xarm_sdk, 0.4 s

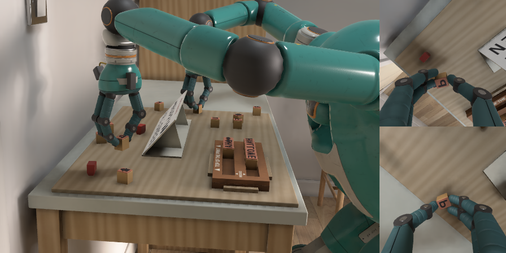R 405 -344 38, 0 0 -100, 77 63 0, 17, tips 0 -17 145, 12 19 147, -12 16 146. L 611 156 89, 1 0 -100, -80 -60 -1, 18, tips 0 17 145, 12 -16 146, -12 -19 147. Base. Camera 559 1097 382, -9 -96 -28, -100 8 3
right.set_servo_cartesian([404.6, -343.5, 37.8, -180.0, -0.2, 129.4])
right.set_gripper_position(117)
right.move_thumb(0.0, -16.7, 145.3)
right.move_index(11.5, 19.3, 146.7)
right.move_middle(-11.5, 16.2, 145.9)
left.set_servo_cartesian([611.1, 155.7, 88.8, -179.5, -0.3, -53.0])
left.set_gripper_position(118)
left.move_thumb(0.0, 16.8, 145.3)
left.move_index(11.5, -16.3, 146.2)
left.move_middle(-11.5, -19.4, 146.7)
base.move(0.0, 0.0, 0.0)

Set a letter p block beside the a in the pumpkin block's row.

right.set_servo_cartesian([404.5, -338.9, 61.3, -180.0, -0.2, 130.4])
right.set_gripper_position(12)
right.move_thumb(0.0, -13.1, 144.3)
right.move_index(11.5, 15.0, 145.8)
right.move_middle(-11.5, 15.6, 145.4)
left.set_servo_cartesian([611.5, 155.1, 89.0, -179.4, -0.2, -52.9])
left.set_gripper_position(18)
left.move_thumb(0.0, 14.2, 144.6)
left.move_index(11.5, -16.2, 146.2)
left.move_middle(-11.5, -15.6, 145.7)
base.move(-0.1, 0.1, 0.0)
